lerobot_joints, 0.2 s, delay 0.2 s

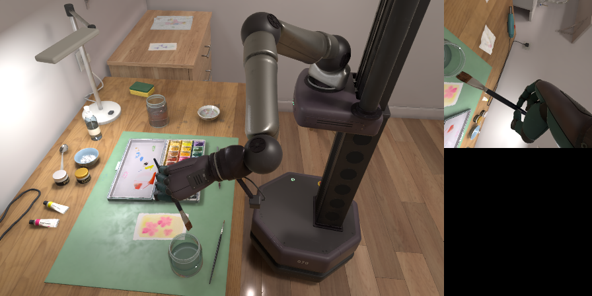R joints -49 66 56 64 58 -81 -147, 425 593 996, 78 -41 -47, 47 88 2, 0, tips 17 35 106, 19 56 108, 6 44 64, -10 42 58, -22 41 52. Torso joints 650. Camera 193 1022 1518, 17 -73 -67, -97 -22 0
{"j1.pos": -48.7, "j2.pos": 66.0, "j3.pos": 55.6, "j4.pos": 64.3, "j5.pos": 57.9, "j6.pos": -81.1, "j7.pos": -146.5, "grip.pos": 0, "thumb_x.pos": 17.4, "thumb_y.pos": 35.4, "thumb_z.pos": 106.4, "index_x.pos": 18.6, "index_y.pos": 55.6, "index_z.pos": 107.6, "middle_x.pos": 6.5, "middle_y.pos": 44.3, "middle_z.pos": 64.2, "ring_x.pos": -10.4, "ring_y.pos": 41.5, "ring_z.pos": 57.9, "little_x.pos": -21.7, "little_y.pos": 41.1, "little_z.pos": 52.5, "t1.pos": 650.4}

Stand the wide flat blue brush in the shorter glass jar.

{"j1.pos": -52.2, "j2.pos": 69.6, "j3.pos": 52.5, "j4.pos": 58.7, "j5.pos": 54.9, "j6.pos": -77.7, "j7.pos": -149.9, "grip.pos": 0, "thumb_x.pos": 17.8, "thumb_y.pos": 39.1, "thumb_z.pos": 104.9, "index_x.pos": 19.4, "index_y.pos": 52.2, "index_z.pos": 106.0, "middle_x.pos": 6.4, "middle_y.pos": 43.9, "middle_z.pos": 64.5, "ring_x.pos": -10.2, "ring_y.pos": 41.4, "ring_z.pos": 58.0, "little_x.pos": -20.9, "little_y.pos": 40.2, "little_z.pos": 53.3, "t1.pos": 650.5}
